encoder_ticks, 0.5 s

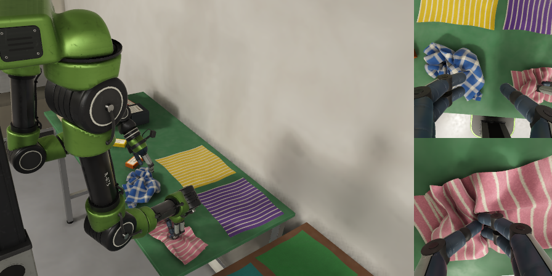R joints -17 0 76 41 -69 93, 425 -44 17, 1 0 -100, 2 -100 0, 0, tips 0 -10 144, 12 1 146, -12 3 146. L joints 6 -16 118 42 -88 81, 434 181 191, 34 0 -94, 1 -100 0, 49, tips 0 34 145, 12 -32 146, -12 -33 147. Torso joints 842. Base. Camera -150 -887 1071, 54 66 -52, 80 -59 9
1854,2046,2916,2519,1264,3102,0,0,-10,144,12,1,146,-12,3,146,2121,1871,3393,2526,1045,2967,49,0,34,145,12,-32,146,-12,-33,147,842,0,0,2048

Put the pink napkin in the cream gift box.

1853,2035,2947,2515,1253,3113,0,0,15,129,12,-19,133,-12,-18,134,2121,1871,3394,2526,1045,2967,50,0,34,145,12,-33,147,-12,-34,147,842,0,0,2048
